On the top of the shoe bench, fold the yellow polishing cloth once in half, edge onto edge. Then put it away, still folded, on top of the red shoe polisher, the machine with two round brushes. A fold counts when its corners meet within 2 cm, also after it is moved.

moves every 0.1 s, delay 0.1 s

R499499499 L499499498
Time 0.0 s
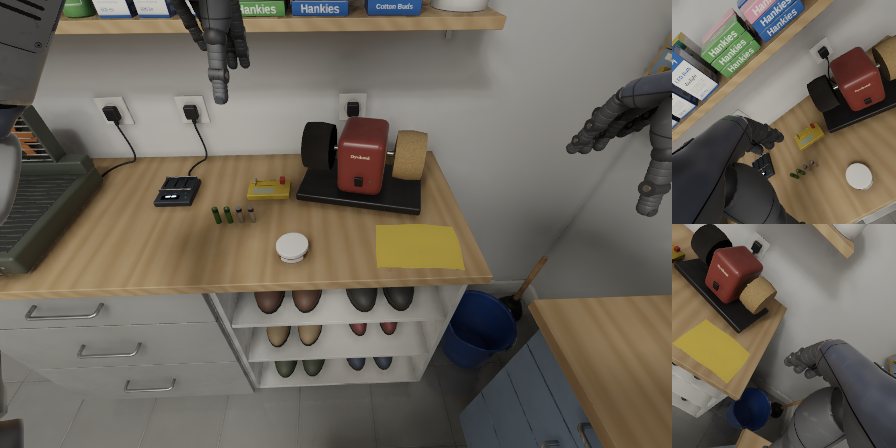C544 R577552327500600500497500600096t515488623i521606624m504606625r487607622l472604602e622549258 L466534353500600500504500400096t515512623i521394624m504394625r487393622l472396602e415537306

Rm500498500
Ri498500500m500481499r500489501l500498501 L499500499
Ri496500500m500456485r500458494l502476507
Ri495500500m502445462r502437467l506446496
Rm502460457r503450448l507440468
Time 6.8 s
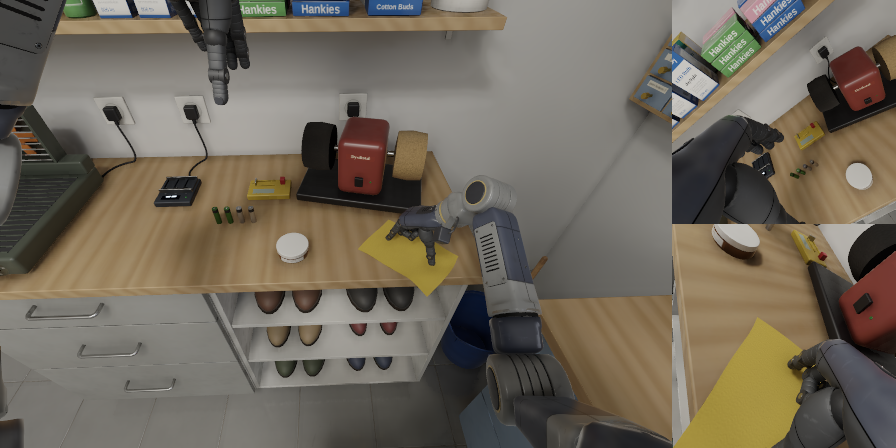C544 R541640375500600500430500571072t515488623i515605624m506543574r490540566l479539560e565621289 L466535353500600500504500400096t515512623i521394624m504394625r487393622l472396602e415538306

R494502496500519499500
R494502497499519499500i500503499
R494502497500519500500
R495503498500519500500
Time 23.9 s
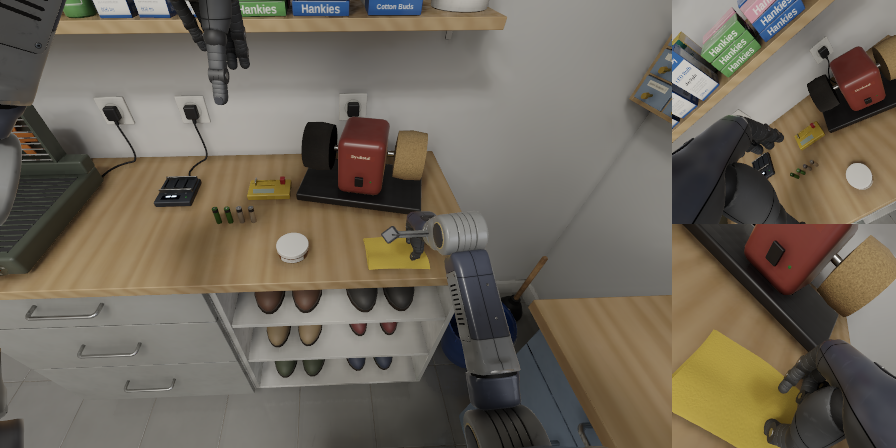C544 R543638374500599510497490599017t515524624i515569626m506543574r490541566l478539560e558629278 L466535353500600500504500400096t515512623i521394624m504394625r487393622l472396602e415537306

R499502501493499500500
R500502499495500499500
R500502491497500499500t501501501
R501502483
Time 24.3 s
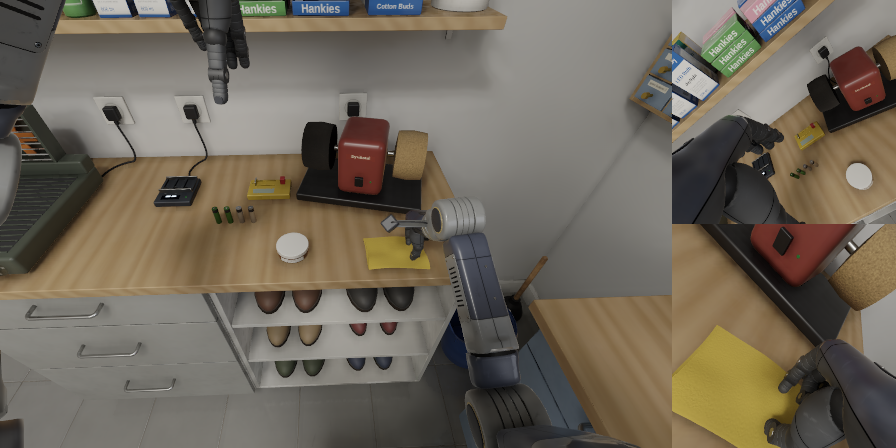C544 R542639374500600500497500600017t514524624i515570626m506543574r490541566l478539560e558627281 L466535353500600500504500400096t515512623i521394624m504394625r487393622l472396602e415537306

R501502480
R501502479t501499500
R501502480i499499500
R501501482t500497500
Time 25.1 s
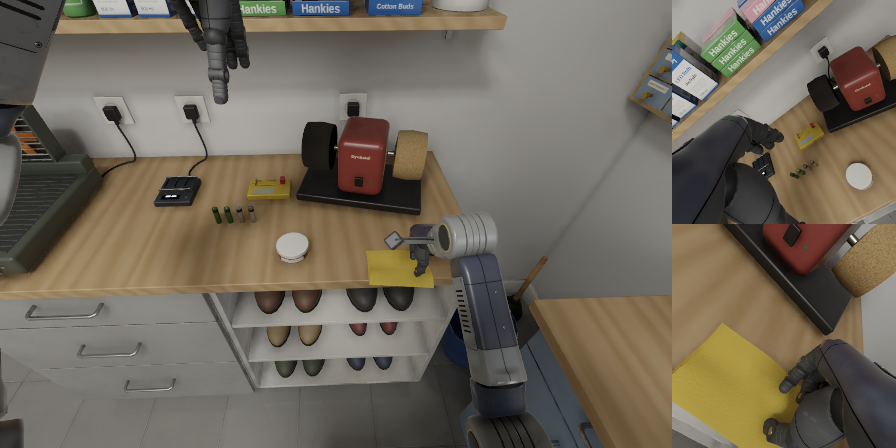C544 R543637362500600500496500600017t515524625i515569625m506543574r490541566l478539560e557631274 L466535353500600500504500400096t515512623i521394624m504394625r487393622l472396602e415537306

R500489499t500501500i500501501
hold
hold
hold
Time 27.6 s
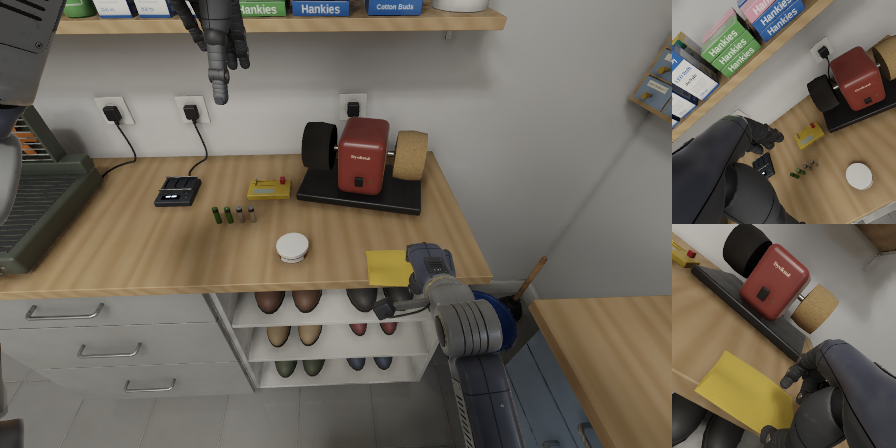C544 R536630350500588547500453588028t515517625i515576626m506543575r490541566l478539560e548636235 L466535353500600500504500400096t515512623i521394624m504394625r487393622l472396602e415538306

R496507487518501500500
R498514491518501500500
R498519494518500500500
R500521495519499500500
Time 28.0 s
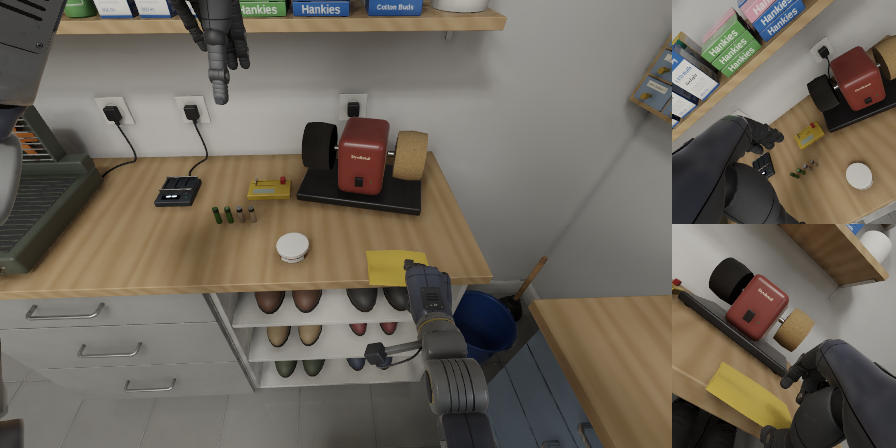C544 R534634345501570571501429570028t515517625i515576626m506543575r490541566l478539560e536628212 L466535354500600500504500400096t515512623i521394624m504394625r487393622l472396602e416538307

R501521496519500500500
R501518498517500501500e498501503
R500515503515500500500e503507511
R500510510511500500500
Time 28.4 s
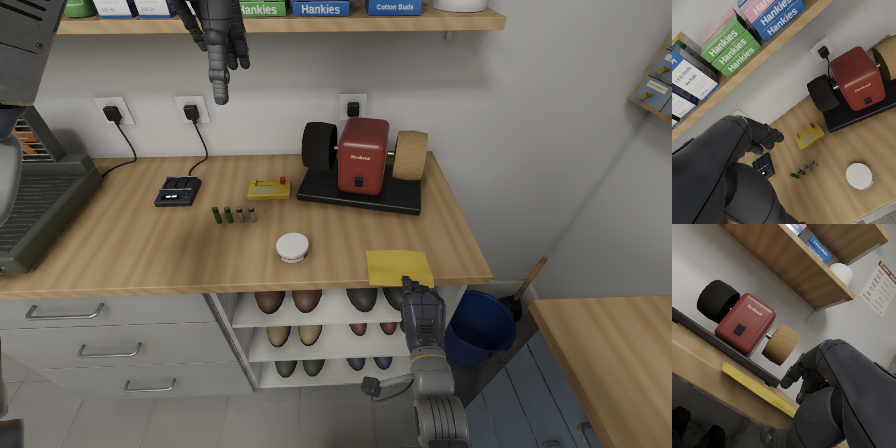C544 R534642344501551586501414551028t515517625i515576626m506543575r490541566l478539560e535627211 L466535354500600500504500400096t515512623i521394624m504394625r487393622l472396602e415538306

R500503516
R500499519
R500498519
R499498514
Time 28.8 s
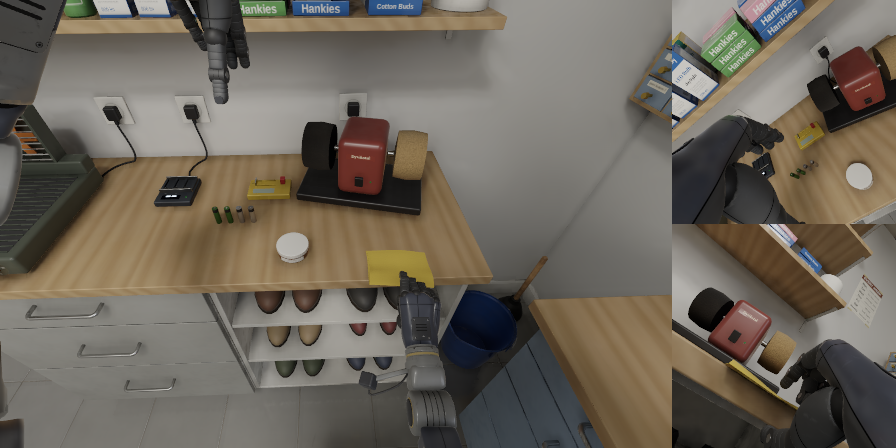C544 R534644351501543590501410543028t515517625i515576626m506543575r490541566l478539560e536631218 L466535354500600500504500400096t515512623i521394624m504394625r487393622l472396602e415537306

R500498506501500500500
R500499500
hold
hold
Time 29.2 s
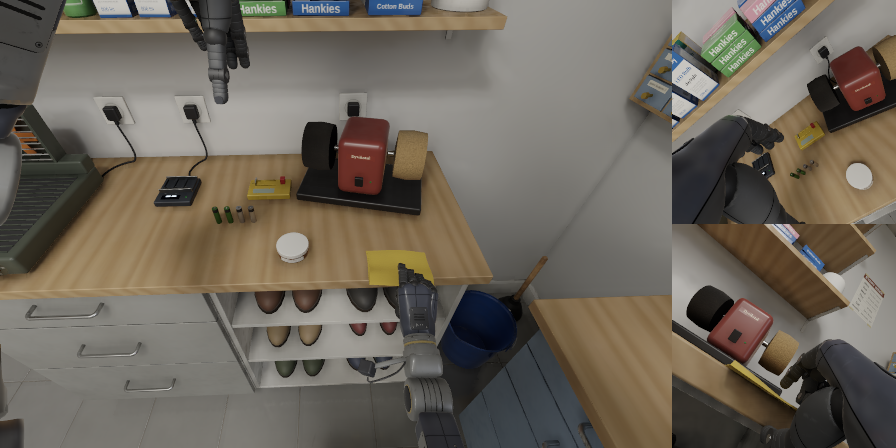C544 R534643355501542591501409542028t515517625i515576626m506543575r490541566l478539560e538632222 L466535353500600500504500400096t515512623i521394624m504394625r487393622l472396602e415537306

R500499498t500506500i500492500
R500498498
R501497498t500506500i500492499
R501497497t499505499i500492499
R500497497t499505500i500493500
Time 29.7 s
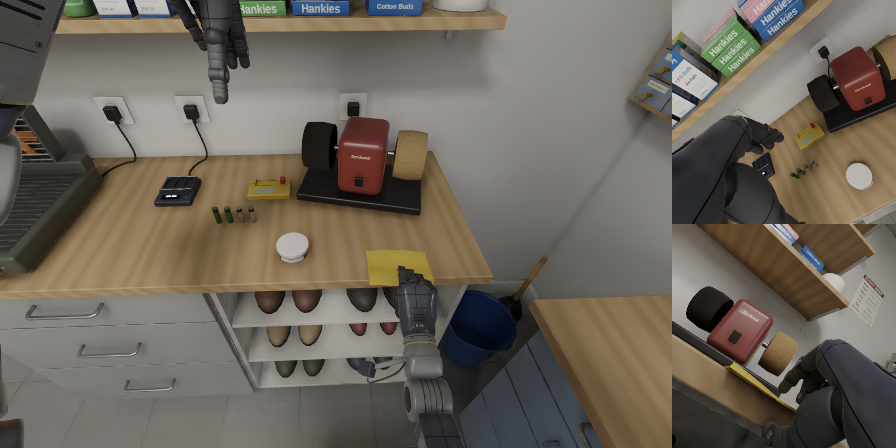C544 R534643354501542591500409542020t515521625i515568626m506543575r490541566l478539560e537632221 L466535353500600500504500400096t515512623i521394624m504394625r487393622l472396602e415537306

R500497498t500505500i500495500
R500497498t500504500i500494500
R501497497t500505500i501494500
R501498497t500505500i501494500
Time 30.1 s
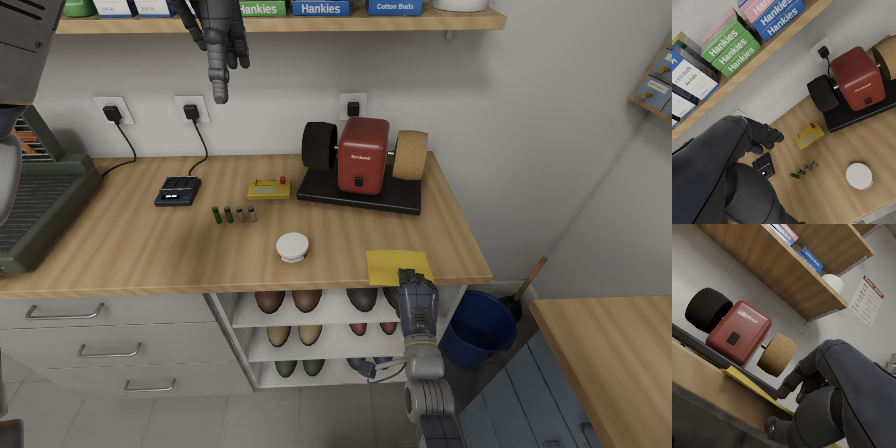C544 R534642354501542591500409542009t515527624i516560626m506543575r490541566l478539560e537631220 L466535353500600500504500400096t515512623i521394624m504394625r487393622l472396602e415537306

R500498497t500505500i501494500
R500497497t500505500i501494500
R501497498t500505500i501494499
R501497498t500505500i501493498
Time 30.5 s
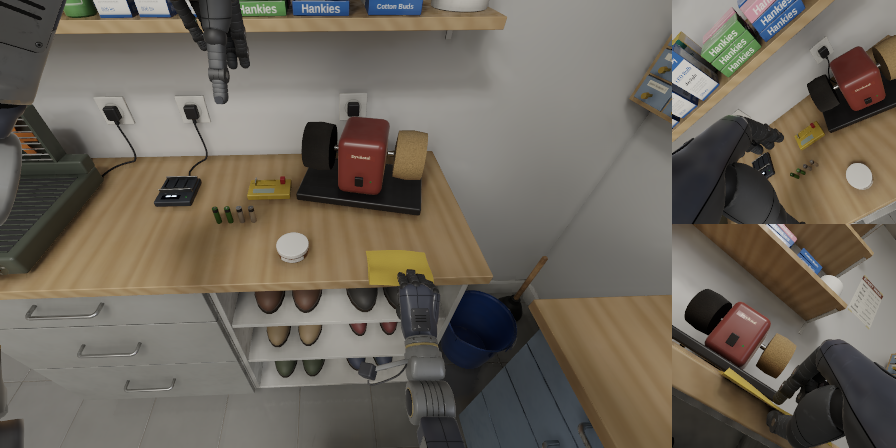C544 R534641353501542591501409542000t515534625i517553626m506543575r490541566l478539560e537631219 L466535353500600500504500400096t515512623i521394624m504394625r487393622l472396602e415537306

R500497497t500506500
Rt500507500
Rt500505499
Rt501511497i502491497m500500498r500500499l501500499
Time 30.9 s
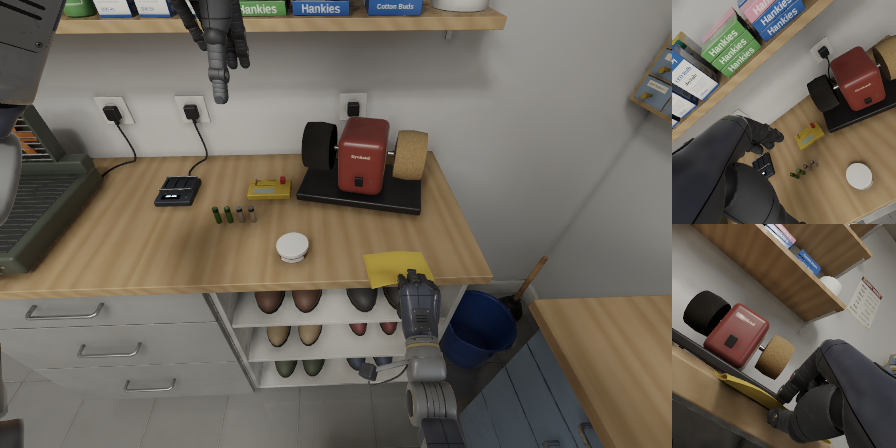C544 R534640352501542591501409542000t515535626i517551625m506543575r490541566l478539560e537631219 L466535353500600500504500400096t515512623i521394624m504394625r487393622l472396602e415537306

Rt501515495i502486495m500500497r500500497l501500497
Rt501516494i502485494m500500497
R500498500499500500500m500500497r500500497l501500497
R501487501497499500500m500500497r500500497l501500498
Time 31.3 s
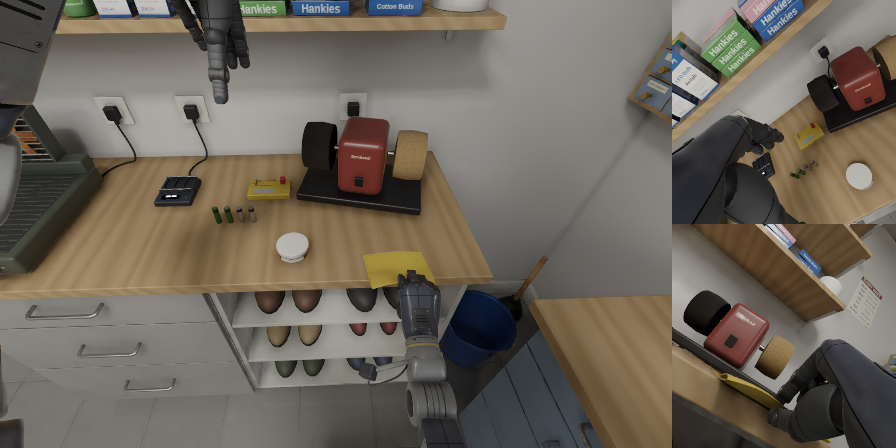C544 R534640352501542591501409542000t515535625i517550625m506543571r490541563l479539557e537631219 L466535353500600500504500400096t515512623i521394624m504394625r487393622l472396602e415537306

R501474504494498500500m500500497l500500498
R500463510491497500500m500500497r500500497l500500498
R500455516489497500500m500500497l500500498
R498456523488498500500m500500497r500501497l500501498
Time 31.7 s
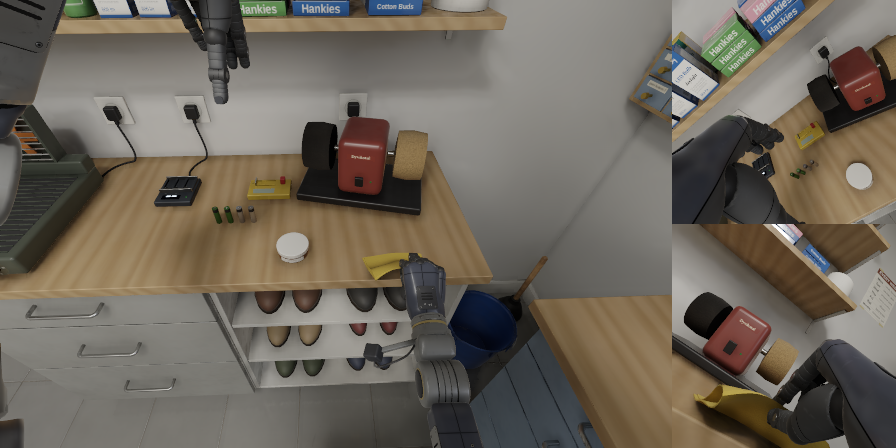C544 R534625357497554584499416554000t515534625i517550625m506543567r490540559l479539554e541633224 L466535354500600500504500400096t515512623i521394624m504394625r487393622l472396602e415538306

R499462529488499499500m500500497l500501498
R502468532489500499500e553508569
R502470533490500499500m500501498r499501498l500501499e552497575
R498465535490500500500l500501499e538486580
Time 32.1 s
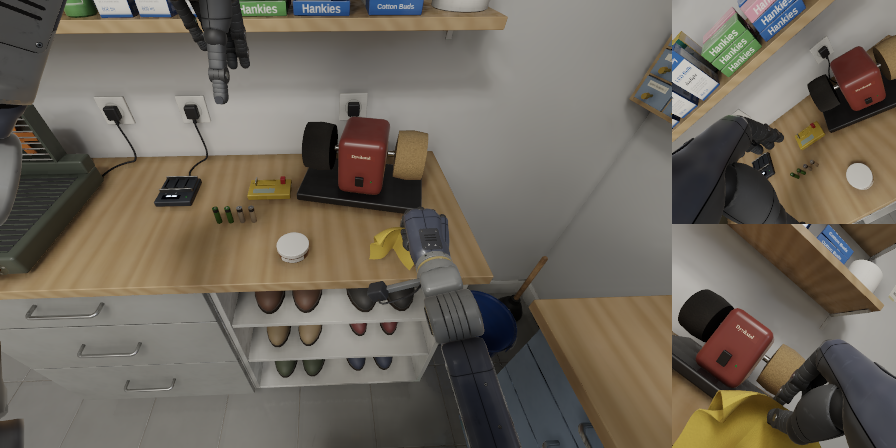C544 R533610371497567574497426567000t515534625i517549625m506544564r490542557l479541552e559636252 L466535353500600500504500400096t515512623i521394624m504394625r487393622l472396602e415538306

R498463536489501500500m500501499r500501499
R496461536489500499500m500501499r500501499l500501499
R493461535491500499500
R487460531497501500500
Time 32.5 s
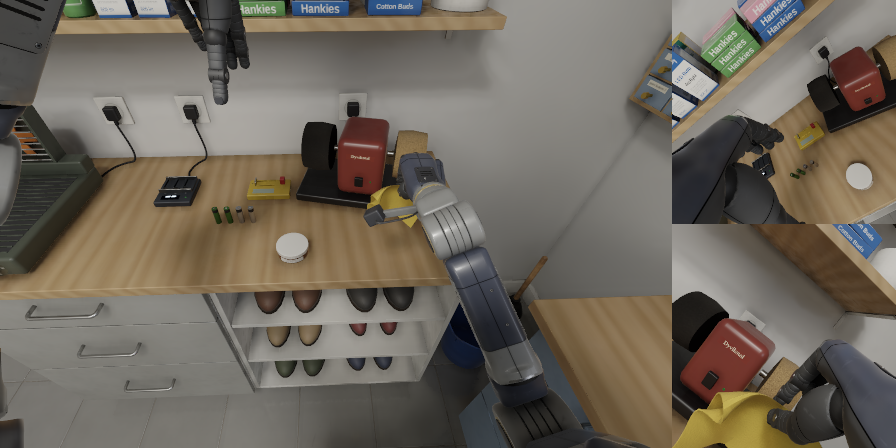C544 R531595387498579562497438579000t515534625i517549625m506545563r490543556l478542551e568622286 L466535353500600500504500400096t515512623i521394624m504394625r487393622l472396602e415538306

R481459525506503500500
R477460520512504500500
R474461518514503500500
R475465516513503500500
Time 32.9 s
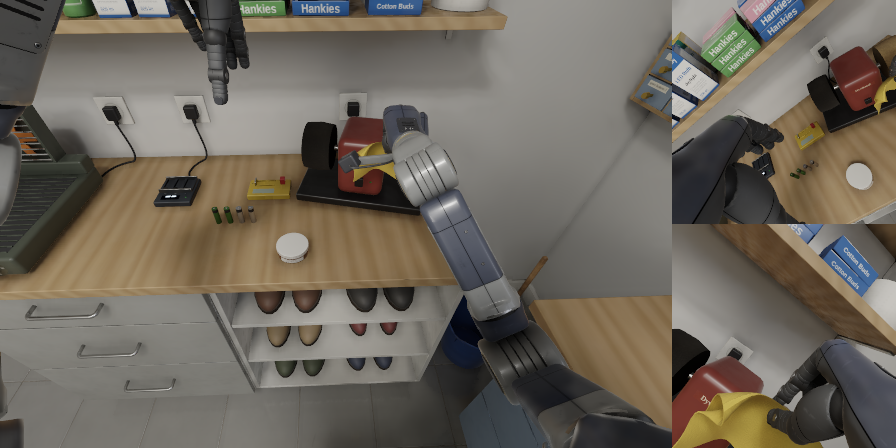C544 R522577398501570572501428570000t515534625i517549625m506545563r490543555l478542551e562612300 L466535353500600500504500400096t515512623i521394624m504394625r487393622l472396602e415537306

R479471514510503500500e487484516
R486481509507502500500
R494491503
hold
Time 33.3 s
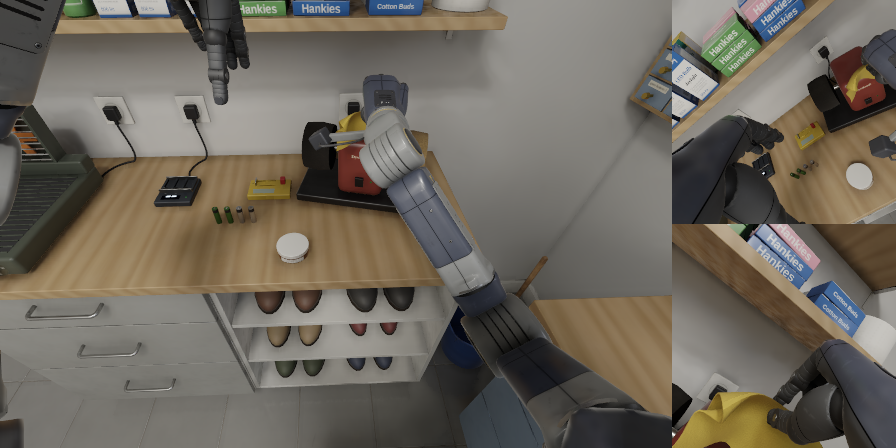C544 R515568403503562578503422562000t515534625i517549625m506545563r490543555l478542551e558607304 L466535353500600500504500400096t515512623i521394624m504394625r487393622l472396602e415538306

hold
hold
hold
hold
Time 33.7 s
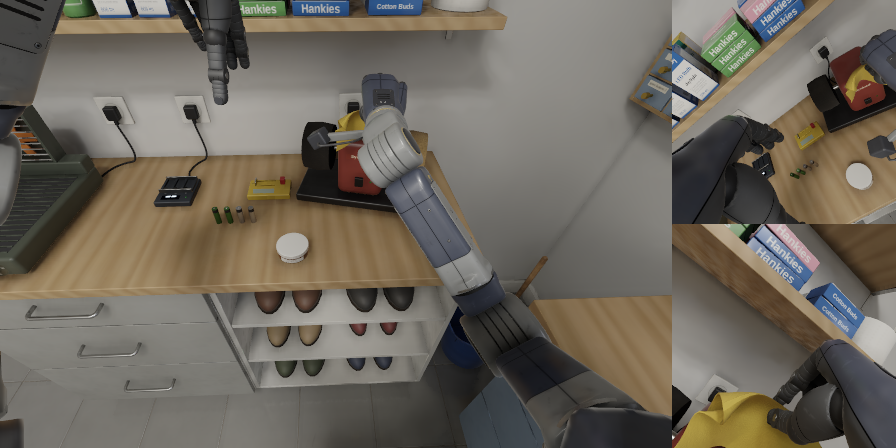C544 R515568403503562579503421562000t515534625i517549625m506545563r490543555l478542551e558607304 L466535353500600500504500400096t515512623i521394624m504394625r487393622l472396602e415538306

hold
hold
hold
hold
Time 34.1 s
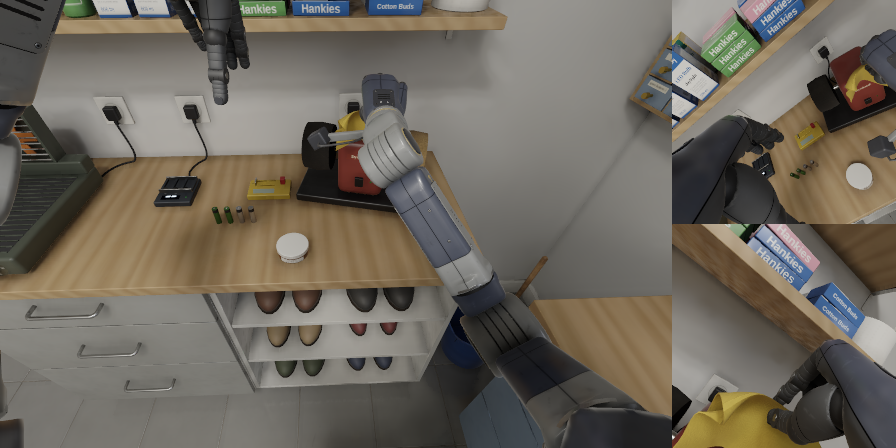C544 R515568403503562579503421562000t515534625i517549625m506545563r490543555l478542551e558607304 L466535353500600500504500400096t515512623i521394624m504394625r487393622l472396602e415538306

hold
hold
hold
hold
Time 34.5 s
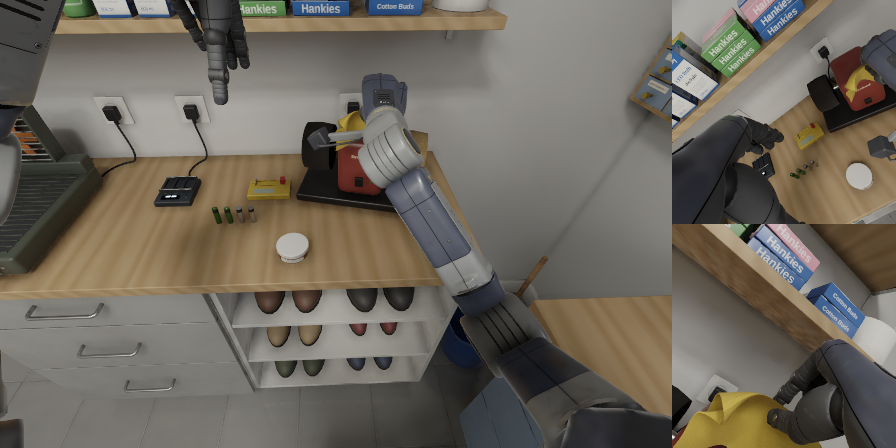C544 R515568403503562578503421562000t515534625i517549625m506545563r490543555l478542551e558607304 L466535353500600500504500400096t515512623i521394624m504394625r487393622l472396602e415538306

hold
hold
hold
hold
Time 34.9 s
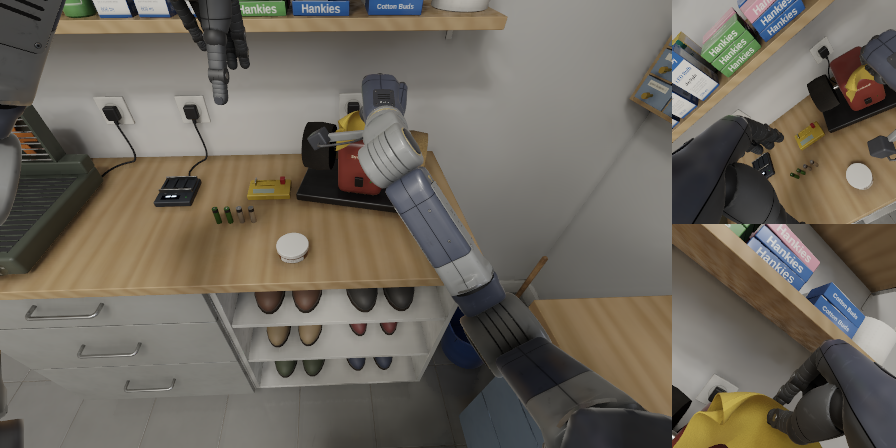C544 R515568403503562578503421562000t515534625i517549625m506545563r490543555l478542551e558607304 L466535353500600500504500400096t515512623i521394624m504394625r487393622l472396602e415538306

hold
hold
hold
hold
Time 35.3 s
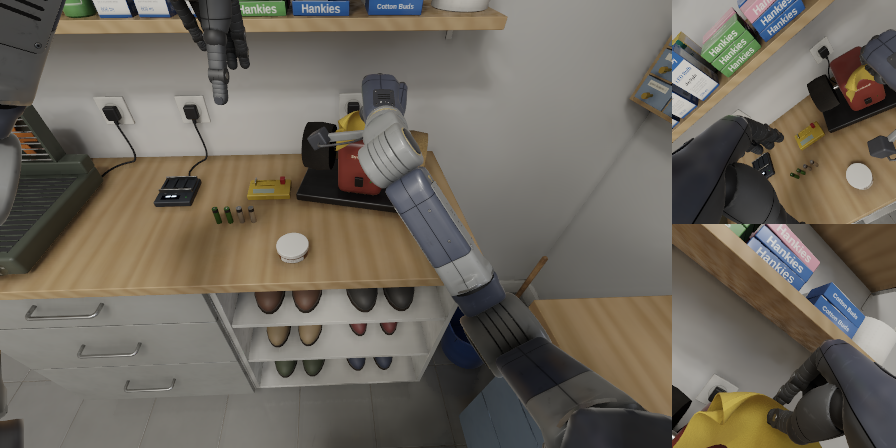C544 R515568403503562578503421562000t515534625i517549625m506545563r490543555l478542551e558607304 L466535353500600500504500400096t515512623i521394624m504394625r487393622l472396602e415538306

R501499500
R501500511
R502500523
R501499535
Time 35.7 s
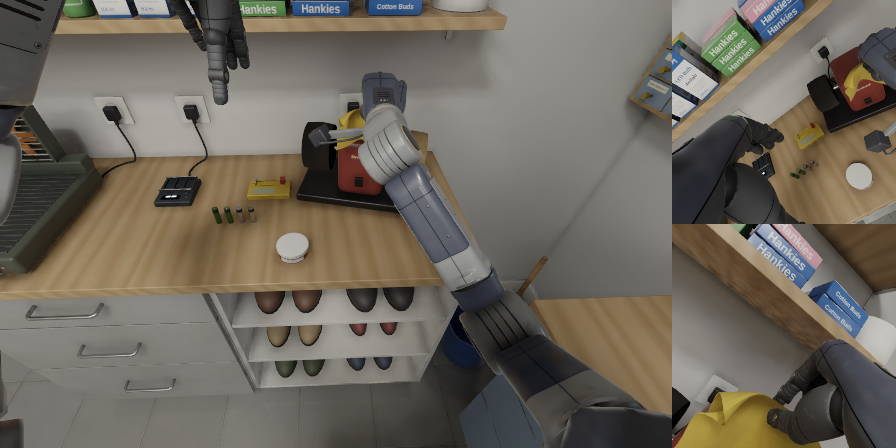C544 R516568408503562578503422562000t515534625i517549625m506545563r490543555l478542551e557605306 L466535353500600500504500400096t515512623i521394624m504394625r487393622l472396602e415538306

R502499544499500500500
R502499548
R502499548
R502499545500500500500
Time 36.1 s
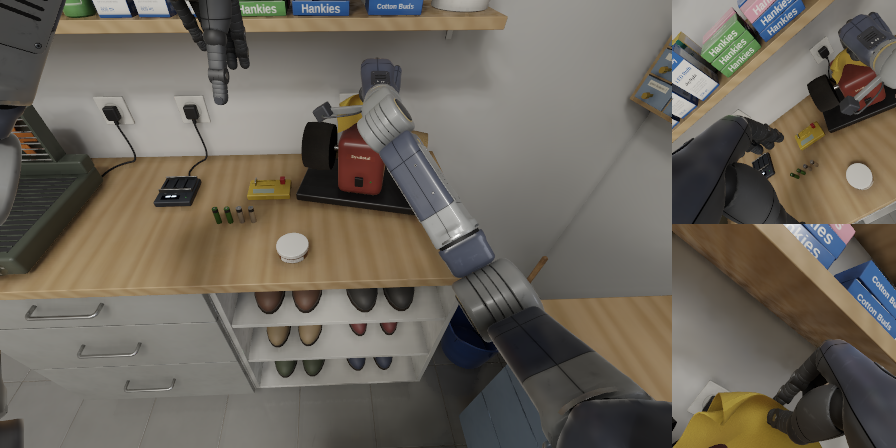C544 R516568429503563577503423563000t515534625i517549625m506545563r490543555l478542551e552592313 L466535353500600500504500400096t515512623i521394624m504394625r487393622l472396602e415538306

R502499541499500500500
R502502533
R501507523501500500500
R501513509502500500500
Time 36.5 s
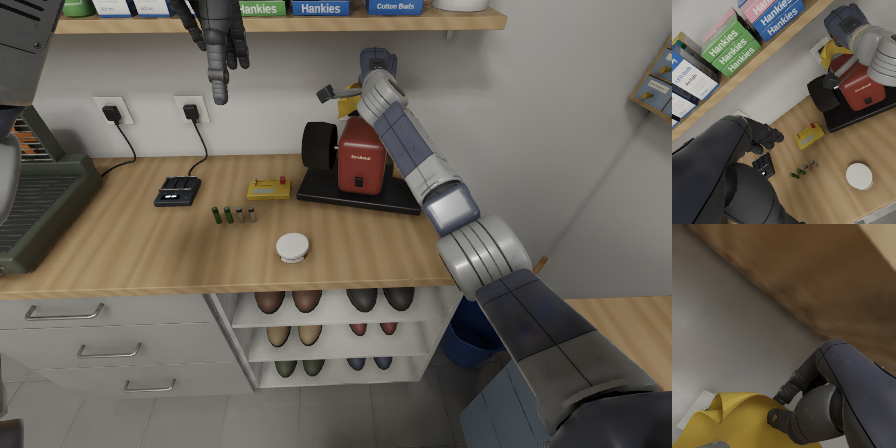C544 R517570445503564577503423564000t515534625i517549625m506545563r490543555l478542551e544578318 L466535353500600500504500400096t515512623i521394624m504394625r487393622l472396602e415537306

R500518494503500500500
R501520485503500500500
R502517483e513525493
R501514483501500500500
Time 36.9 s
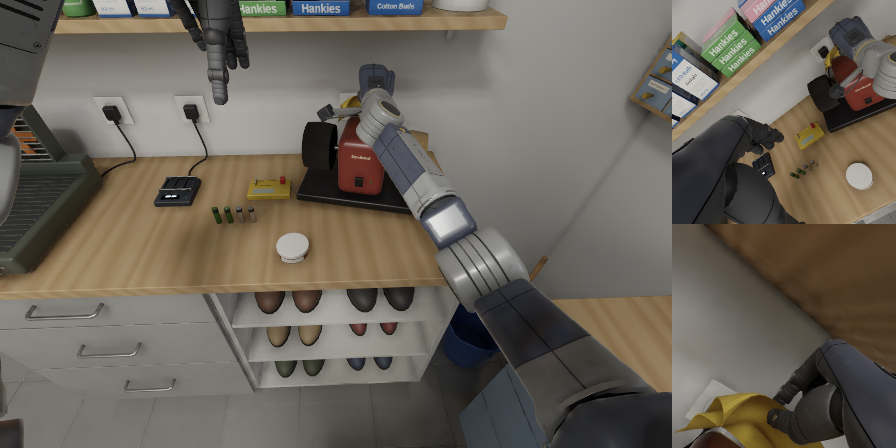C544 R517578441503561579502421561000t515534625i517549625m506545563r490543555l478542551e548587315 L466535353500600500504500400096t515512623i521394624m504394625r487393622l472396602e415537306

R500514483501500500500
R499513483501500500500
R500511484501500500500
R500510484501500500500
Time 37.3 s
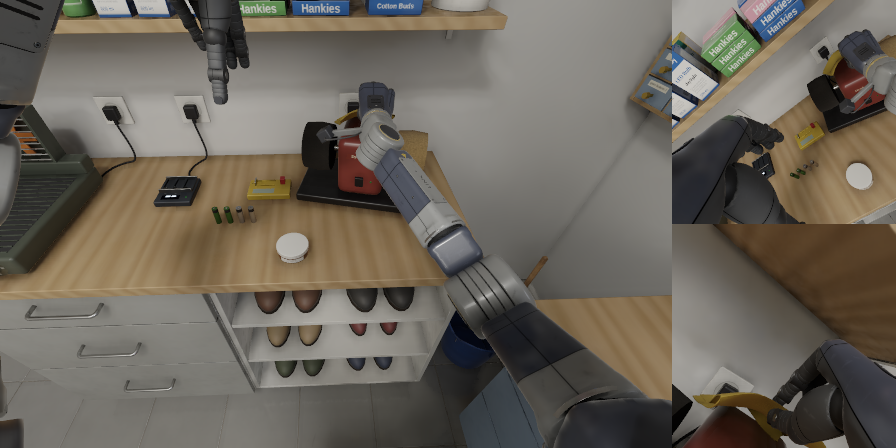C544 R516584434503560580502420560000t515534625i517549625m506545563r490543555l478542551e552597311 L466535353500600500504500400096t515512623i521394624m504394625r487393622l472396602e415537306

R500509484501500500500
R500508485
R500508485501500500500
R500506488
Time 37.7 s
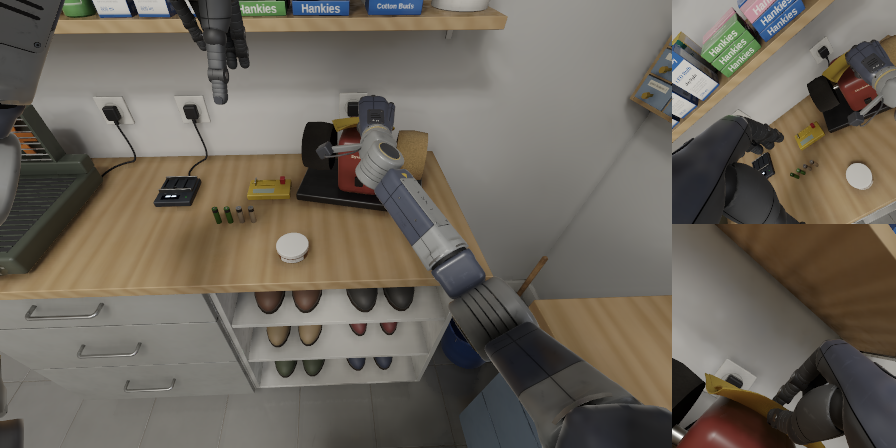C544 R516588429503559581502419559000t515534625i517549625m506545563r490543555l478542551e553602308 L466535353500600500504500400096t515512623i521394624m504394625r487393622l472396602e415537306

hold
R501500498
R500500499
hold
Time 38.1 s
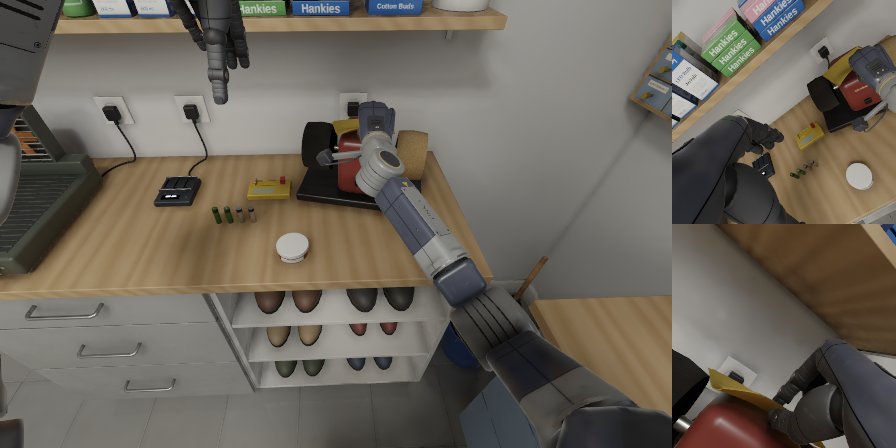C544 R516589427503559581502419559000t515534625i517549625m506545563r490543555l478542551e554605306 L466535353500600500504500400096t515512623i521394624m504394625r487393622l472396602e415537306

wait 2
Rt501516495i502487495
R501498499t501507497i501497498m500499503r500499502l501499502
R501497499t500492499i498516501m500499506r500498506l501499503
R501497497t500484499i498522501m500499510r500497507l501498507
R500497488t500482500i498525501m500499508r500499507l500499504
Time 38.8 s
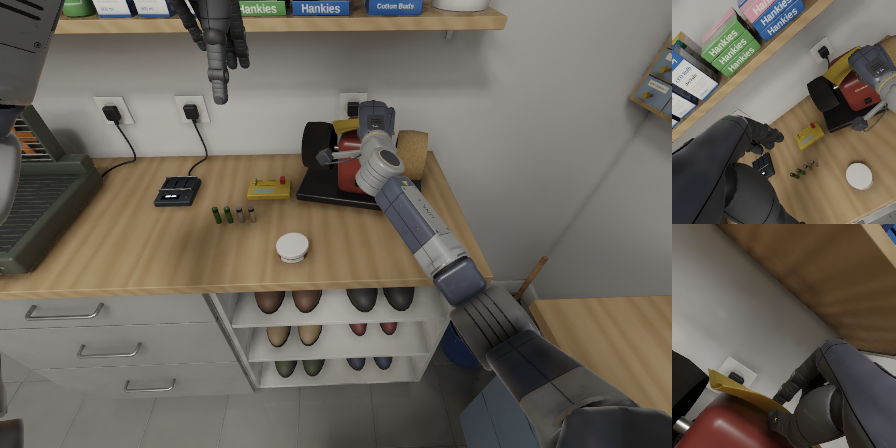C544 R516589427503559581502419559003t515532624i516555626m506544567r490541559l479541553e554605306 L466535353500600500504500400096t515512623i521394624m504394625r487393622l472396602e415537306

R499497479t500488500i499517499m500499504r500500505
R499498474t500490500i500508499m500500502l500500502
R500498472t500490500e509512489
R500497471
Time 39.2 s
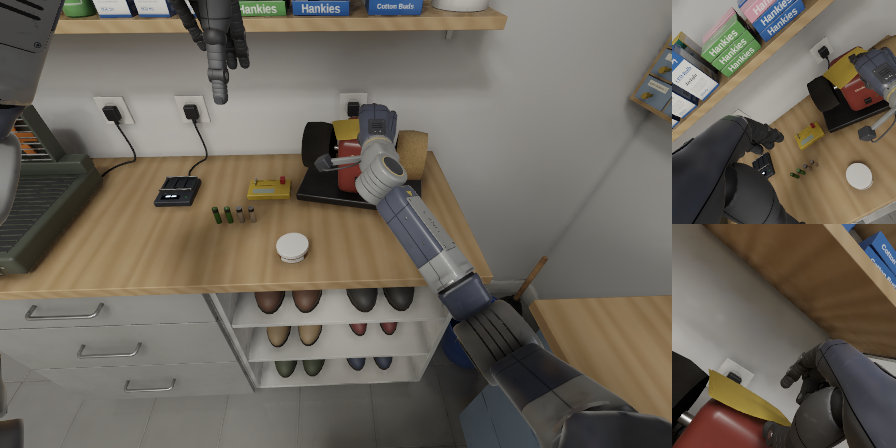C544 R516588416503559581503419559029t515516624i515577625m506543574r490540566l478540558e557611301 L466535353500600500504500400096t515512623i521394624m504394625r487393622l472396602e415537306

R499494468t500499500l500500501
R498491460t500503500
R498488453l500499501
R499487452
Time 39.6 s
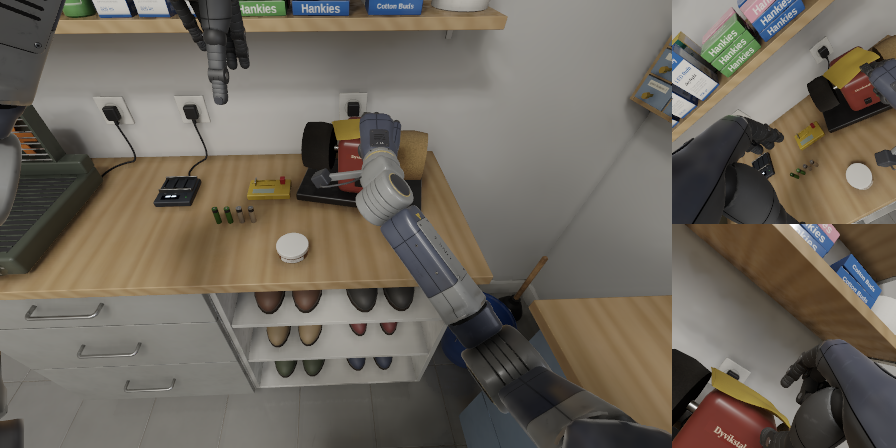C544 R515585402503559581502419559030t515516624i515577625m506543574r490540566l478540559e559616296 L466535353500600500504500400096t515512623i521394624m504394625r487393622l472396602e415538306

R499488455l501499501e503511486
R499491464e503508490
R499494474
R499497486
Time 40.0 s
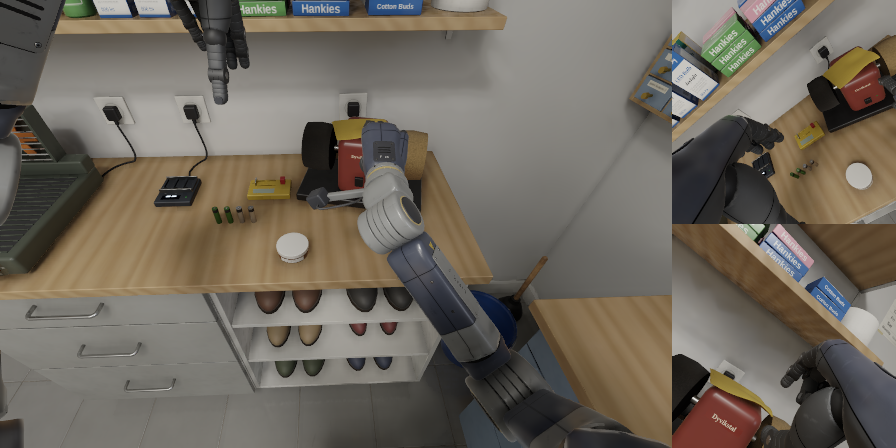C544 R515580385503559581503419559029t515517624i515577625m506543574r490540566l479539560e560621289 L466535353500600500504500400096t515512623i521394624m504394625r487393622l472396602e415537306

hold
hold
hold
hold
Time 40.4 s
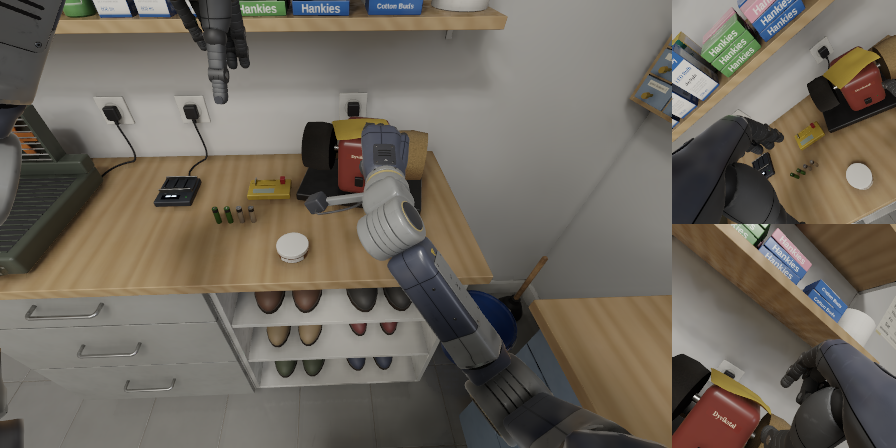C544 R515580383503559581502419559029t515517624i515577625m506543574r490540566l479539560e560622288 L466535353500600500504500400096t515512623i521394624m504394625r487393622l472396602e415537306

hold
hold
hold
hold
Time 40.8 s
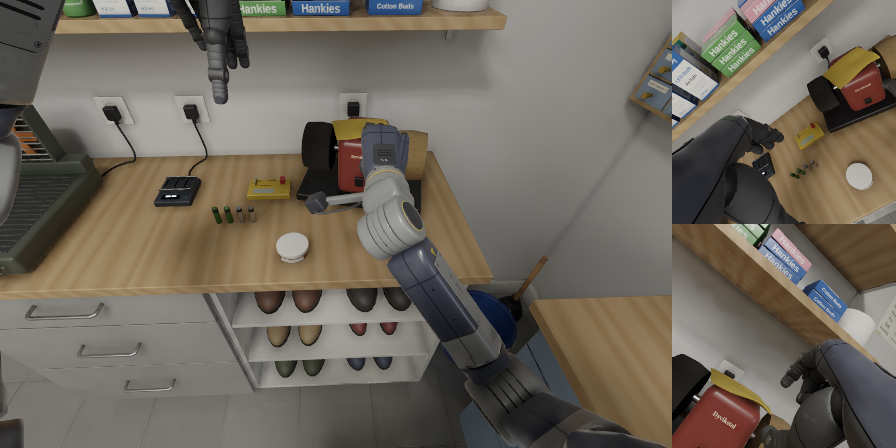C544 R515580383503559581502419559029t515517624i515577625m506543574r490540566l479539560e560622288 L466535353500600500504500400096t515512623i521394624m504394625r487393622l472396602e415537306

done
